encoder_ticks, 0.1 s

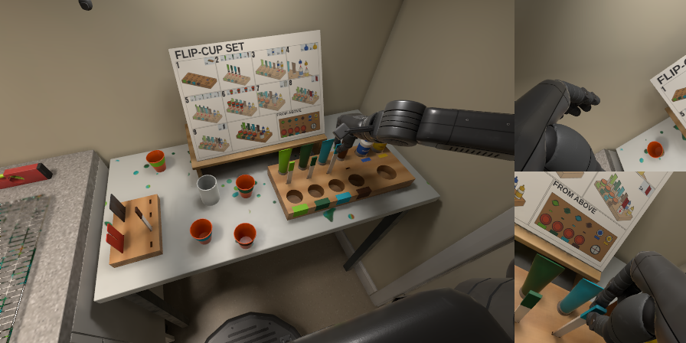R joints 106 81 -122 120 42 -48 67, 452 -378 158, 13 0 -99, 98 -12 13, 0, tips 15 38 124, 17 52 126, 6 45 63, -11 43 56, -22 42 51. L joints 107 13 -56 61 57 -104 38, 582 91 513, 0 0 -100, -100 0 0, 96, tips 15 12 123, 21 -106 124, 4 -106 125, -13 -107 122, -28 -104 102. Torso joints 351. Base. Head -17 50. Camera 70 -25 618, 61 -19 -77, -29 -96 0
3258,2971,661,3409,2527,1500,2814,0,15,38,124,17,52,126,6,45,63,-11,43,56,-22,42,51,3262,2193,1415,2746,2698,866,2484,96,15,12,123,21,-106,124,4,-106,125,-13,-107,122,-28,-104,102,351,0,0,2048,1854,2616

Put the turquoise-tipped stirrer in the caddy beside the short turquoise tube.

3250,2969,659,3406,2518,1506,2821,0,18,50,120,18,41,121,7,45,63,-11,43,56,-22,41,51,3262,2192,1415,2746,2698,866,2484,96,15,12,123,21,-106,124,4,-106,125,-13,-107,122,-28,-104,102,351,0,0,2048,1854,2615
